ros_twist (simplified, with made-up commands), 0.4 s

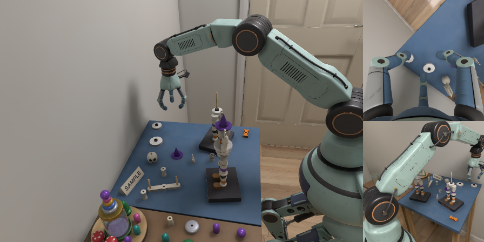R 582 -194 935, 0 0 -100, -32 95 0, 59, tips 0 -38 147, 32 19 146, -33 19 146. Base. Camera 270 736 1549, 23 -78 -59, -97 -23 -8

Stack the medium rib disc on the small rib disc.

twist: {linear: {x: 0.000, y: 0.000, z: 0.000}, angular: {x: 0.00, y: 0.00, z: 0.00}}
gripper: {position: 0.059}
thumb: {thumb_x: 0.000, thumb_y: 0.000, thumb_z: 0.000}
index: {index_x: 0.000, index_y: 0.000, index_z: 0.000}
middle: {middle_x: 0.000, middle_y: 0.000, middle_z: 0.000}
cmd_vel: {linear: {x: 0.075, y: -0.001}, angular: {z: 0.000}}
